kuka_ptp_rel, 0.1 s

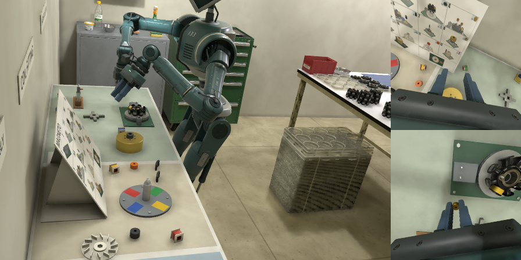R joints 91 25 -108 105 -94 74 -117, 406 -63 938, 1 -1 -100, -31 95 -1, 14. L joints 29 59 -10 123 -134 96 44, 480 370 1093, 61 15 -78, 24 -97 1, 36. Torso joints 461. Base. Camera 643 1778 1649, -30 -85 -42, -95 27 14

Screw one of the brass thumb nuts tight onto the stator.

R: PTP_REL {A1 0.13, A2 -3.29, A3 0.29, A4 -0.26, A5 0.12, A6 0.29, A7 -4.19}
R: GRIP(0.3)
L: PTP_REL {A1 -0.41, A2 0.03, A3 0.06, A4 0.03, A5 -0.16, A6 -0.30, A7 0.03}
SET_torso({t1 1.8})
